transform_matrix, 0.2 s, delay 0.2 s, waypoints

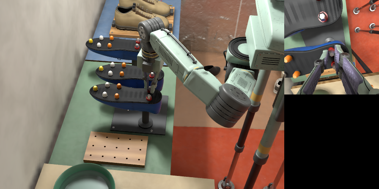R 554 54 962, 0 0 -100, -98 21 0, 14. Base. Camera 467 1027 1869, 9 -71 -70, -99 -12 0
matrix: -0.212 -0.977 0.000 0.554 -0.977 0.212 0.003 0.054 -0.003 0.001 -1.000 0.962; gripper: 0.014
base: 0.000 0.000 0.000

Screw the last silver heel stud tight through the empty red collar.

matrix: -0.731 -0.682 0.003 0.554 -0.682 0.731 0.004 0.054 -0.005 0.001 -1.000 0.962; gripper: 0.000
